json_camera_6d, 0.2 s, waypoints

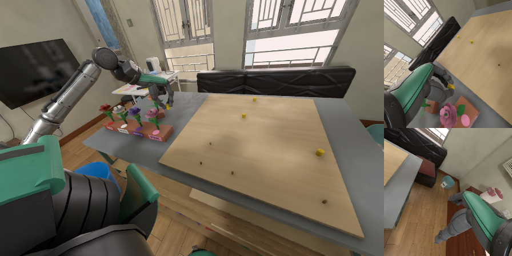R 505 26 -33, 16 77 62, 69 -54 49, 96, tips 15 -12 123, 21 106 124, 4 106 125, -13 107 122, -28 104 102. L -97 -90 488, 22 74 64, -72 56 -40, 8, tips 15 -35 124, 24 -58 126, 6 -57 125, -10 -42 59, -21 -41 54. Base. Head 45 30. Camera 1215, -16 -76 -62
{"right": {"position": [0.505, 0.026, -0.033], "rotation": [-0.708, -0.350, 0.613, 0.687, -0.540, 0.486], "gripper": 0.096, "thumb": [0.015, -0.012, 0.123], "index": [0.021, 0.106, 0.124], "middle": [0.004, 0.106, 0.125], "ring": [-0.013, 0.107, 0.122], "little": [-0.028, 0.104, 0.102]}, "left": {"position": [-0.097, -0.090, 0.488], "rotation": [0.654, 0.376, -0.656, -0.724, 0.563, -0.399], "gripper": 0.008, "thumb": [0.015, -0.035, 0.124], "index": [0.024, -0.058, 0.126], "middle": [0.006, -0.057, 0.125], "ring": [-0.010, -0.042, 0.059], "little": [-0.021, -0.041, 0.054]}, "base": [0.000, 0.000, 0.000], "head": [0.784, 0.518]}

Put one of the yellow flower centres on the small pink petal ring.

{"right": {"position": [0.504, 0.026, -0.033], "rotation": [-0.709, -0.350, 0.613, 0.687, -0.541, 0.485], "gripper": 0.096, "thumb": [0.015, -0.012, 0.123], "index": [0.021, 0.106, 0.124], "middle": [0.004, 0.106, 0.125], "ring": [-0.013, 0.107, 0.122], "little": [-0.028, 0.104, 0.102]}, "left": {"position": [-0.145, -0.097, 0.481], "rotation": [0.733, 0.316, -0.602, -0.645, 0.603, -0.469], "gripper": 0.000, "thumb": [0.016, -0.041, 0.123], "index": [0.023, -0.055, 0.125], "middle": [0.006, -0.055, 0.124], "ring": [-0.010, -0.042, 0.059], "little": [-0.021, -0.041, 0.054]}, "base": [0.000, 0.000, 0.000], "head": [0.783, 0.518]}
